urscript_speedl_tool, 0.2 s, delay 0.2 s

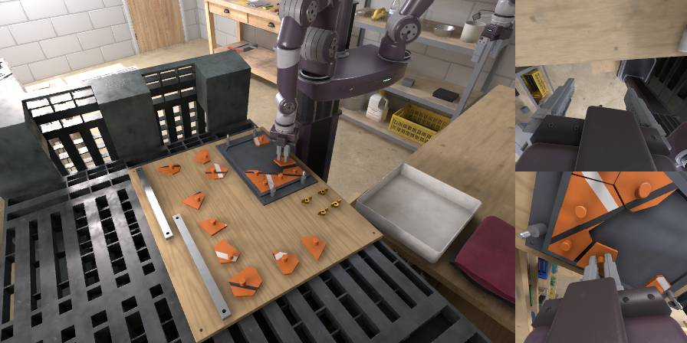R 85 711 912, 0 100 0, -95 0 32, 15. L 894 466 1228, 0 100 0, -89 0 -45, 94. Base. Camera 1672, -1 65 76, 100 1 0

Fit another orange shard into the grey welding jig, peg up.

speedl(in_tool([0.000, 0.000, 0.000, 0.00, 0.00, 0.00]), a=5) # right
rq_move(254) # right
speedl(in_tool([0.000, 0.000, 0.000, 0.00, 0.00, 0.00]), a=5) # left
rq_move(0) # left
set_base([0.000, 0.000, 0.00])
